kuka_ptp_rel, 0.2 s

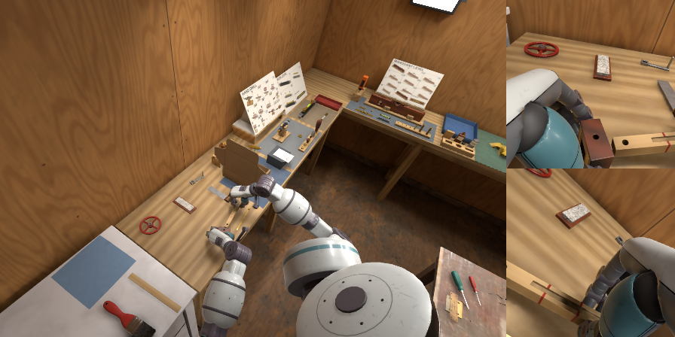R joints -15 27 63 128 47 -79 0, 285 -694 58, -2 -10 -100, 90 -44 3, 14, tips 21 40 153, 29 74 155, 6 75 154. L joints 72 -12 -92 100 11 -69 108, 358 -531 40, -20 -61 -77, -95 30 1, 50, tips 22 -22 153, 30 -92 155, 6 -93 154. Torso joints 483. Base. Camera 370 128 1191, -11 -69 -72, -99 5 11

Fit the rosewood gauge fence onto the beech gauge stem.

R: GRIP(0.0)
L: PTP_REL {A1 -0.29, A2 0.07, A3 -0.16, A4 -0.27, A5 -0.29, A6 0.33, A7 -0.01}
L: GRIP(34.7)
L: SET_thumb({thumb_x 1.0, thumb_y -0.2, thumb_z 0.0})
